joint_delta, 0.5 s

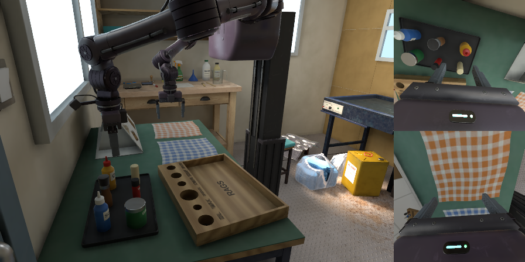R joints 18 70 -56 124 -69 -36 43, 271 -264 100, 0 0 -100, -100 5 0, 110. L joints 76 37 -94 79 -76 -8 139, 522 201 153, -1 0 -100, 12 -99 0, 64. Torso joints 930. Base. Camera 467 934 460, -25 -90 -35, -96 27 0

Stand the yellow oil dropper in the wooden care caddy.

R499501500501501500499500 L500445499420509506479500 B500500500
